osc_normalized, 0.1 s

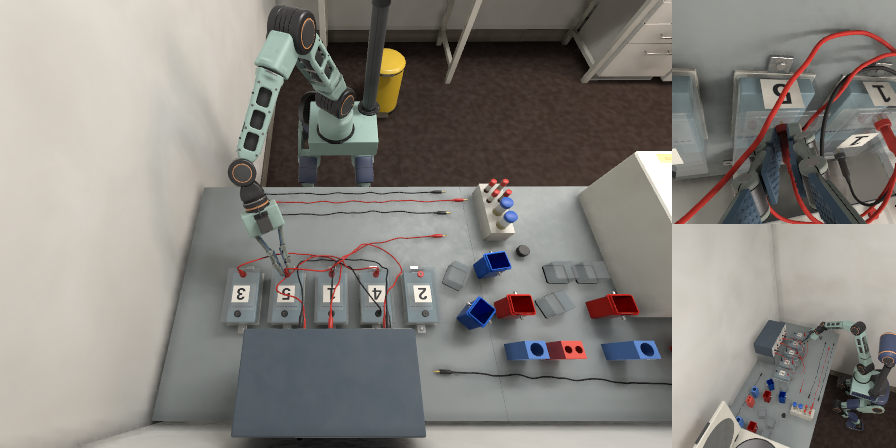R 627 -143 84, 64 30 -71, -42 91 0, 10. Base. Camera 887 5 889, -44 0 -90, 0 100 0

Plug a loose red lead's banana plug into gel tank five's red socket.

[0.000, 0.000, 0.000, 0.000, 0.000, 0.000, 1.00, 0.000, 0.000, 0.000]
